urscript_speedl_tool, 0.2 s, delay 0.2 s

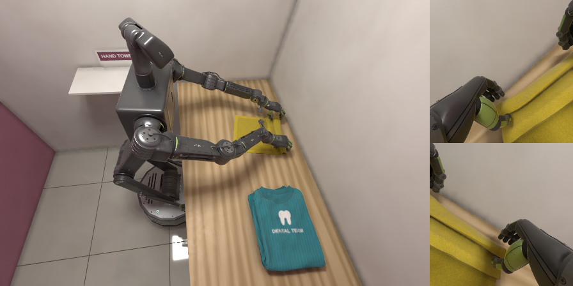R 468 969 662, 37 93 5, 93 -37 4, 42, tips 15 18 125, 21 76 125, 4 76 125, -13 76 121, -27 78 109. L 474 968 882, 35 94 -7, -93 35 10, 42, tips 15 -18 124, 21 -75 126, 4 -76 125, -12 -76 122, -28 -78 109. Base. Camera 1020, 6 82 57, 100 -7 0

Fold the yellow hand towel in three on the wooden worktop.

speedl(in_tool([0.000, -0.003, -0.065, 0.20, -0.01, 0.01]), a=5) # right
rq_move(142) # right
set_thumb([0.000, 0.000, 0.000]) # right
set_index([0.000, 0.000, 0.000]) # right
set_middle([0.000, 0.000, 0.000]) # right
set_ring([0.000, 0.000, 0.000]) # right
set_little([0.000, 0.000, 0.000]) # right
speedl(in_tool([0.002, -0.004, -0.060, -0.19, -0.01, -0.01]), a=5) # left
rq_move(143) # left
set_thumb([0.000, 0.000, 0.000]) # left
set_index([0.000, 0.000, 0.000]) # left
set_middle([0.000, 0.000, 0.000]) # left
set_ring([0.000, 0.000, 0.000]) # left
set_little([0.000, 0.000, 0.000]) # left
set_base([0.000, 0.000, 0.00])
